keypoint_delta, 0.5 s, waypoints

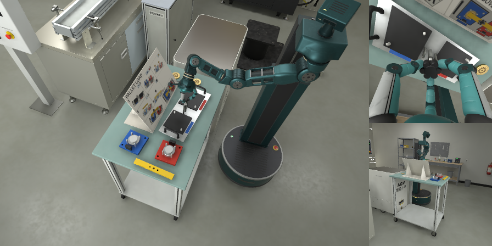R 64 1136 925, 0 100 0, 44 0 90, 34, tips 0 -25 152, 22 13 152, -22 13 152. Base. Camera 2128, 4 83 55, 100 -5 0

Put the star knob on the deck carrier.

R500508501506500511494500485t500511496i489493496m513491494 B500500500
